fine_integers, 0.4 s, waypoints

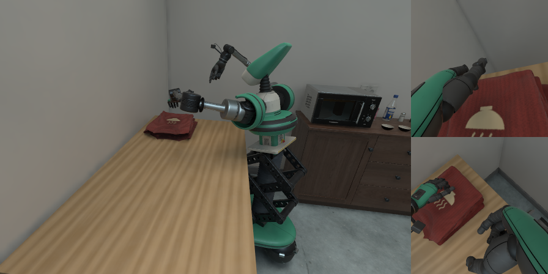R 462 36 1166, -22 64 -73, 76 -36 -54, 27, tips 15 18 124, 15 76 125, 6 43 74, -10 40 66, -21 39 59. L 644 182 936, 9 -26 -96, -85 48 -21, 0, tips 64 -96 80, 23 -81 105, 4 -84 111, -14 -79 106, -32 -69 91. Base. Camera -498 1199 1434, 59 -69 -42, -75 -66 4
46167,3574,116633,-21182,-11321,-1523,2716,1477,1772,12413,1517,7648,12541,640,4329,7396,-1015,4016,6563,-2125,3865,5943,64417,18162,93620,15167,-26594,4241,0,6426,-9571,7977,2282,-8093,10503,448,-8428,11109,-1369,-7875,10614,-3154,-6875,9106,0,0,0

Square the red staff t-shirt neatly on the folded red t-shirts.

46169,3572,116629,-21172,-11321,-1519,2712,1486,1756,12414,1520,7654,12539,632,4329,7385,-970,4008,6525,-2094,3866,5939,74510,7738,90493,15808,-24553,3550,0,6490,-9624,7984,2278,-8080,10499,445,-8413,11105,-1370,-7861,10610,-3154,-6891,9137,8,4,-4
